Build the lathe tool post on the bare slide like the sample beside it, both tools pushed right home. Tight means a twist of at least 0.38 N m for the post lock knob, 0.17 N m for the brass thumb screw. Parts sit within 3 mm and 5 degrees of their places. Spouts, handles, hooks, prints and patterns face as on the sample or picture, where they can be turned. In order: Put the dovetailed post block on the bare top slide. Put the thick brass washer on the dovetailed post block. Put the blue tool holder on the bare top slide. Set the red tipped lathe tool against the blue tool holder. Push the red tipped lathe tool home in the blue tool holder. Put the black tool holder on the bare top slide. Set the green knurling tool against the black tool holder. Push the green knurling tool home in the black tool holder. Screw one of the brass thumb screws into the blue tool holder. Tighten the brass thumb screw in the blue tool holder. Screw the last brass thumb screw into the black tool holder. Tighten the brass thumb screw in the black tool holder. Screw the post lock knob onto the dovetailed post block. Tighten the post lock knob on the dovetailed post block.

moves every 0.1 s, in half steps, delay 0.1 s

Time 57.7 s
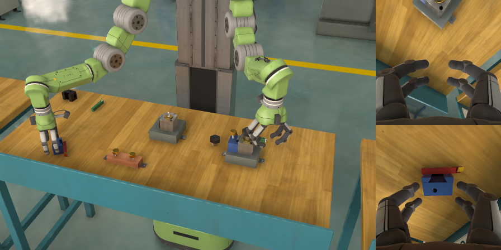C535 R360740561500600500529500404073t519456646i518544646m482544647r482456646e416674614 L561704512500600500597500524034t519525631i518475630m482475631r482525630e550662585

L597502519499540498500e529502498
L594506526499538498500
L587506530499534498500
L570508529499522498500
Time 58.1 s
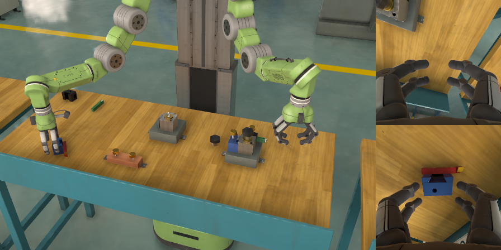C535 R360740561500600500529500404073t519456646i518544646m482544647r482456646e416674614 L582705515499600500600501496034t519525631i518475630m482475631r482525630e557663585

L551508525
L526504515
L509500506
hold
